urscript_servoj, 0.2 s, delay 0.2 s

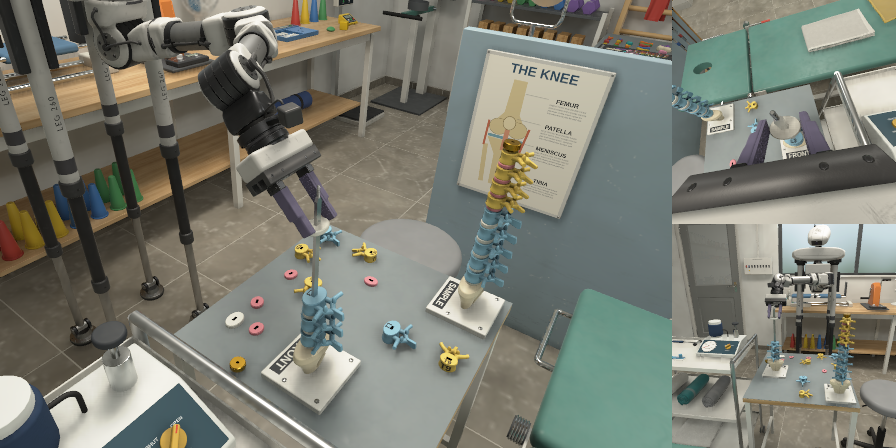R joints -14 102 94 71 116 68 -64, 970 -228 1048, 69 0 -73, 0 -100 -1, 43. Torso joints 651. Base. Camera 1281 -673 1407, -44 70 -56, 83 56 5
servoj([-0.2508, 1.7719, 1.6333, 1.2465, 2.0289, 1.1912, -1.1173])
rq_move(156)
set_torso([0.651])
set_base([0.000, 0.000, 0.0000])

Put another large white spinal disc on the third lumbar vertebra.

servoj([-0.2526, 1.6574, 1.7178, 1.2731, 2.1507, 1.1085, -1.2148])
rq_move(169)
set_base([0.000, 0.000, -0.0001])
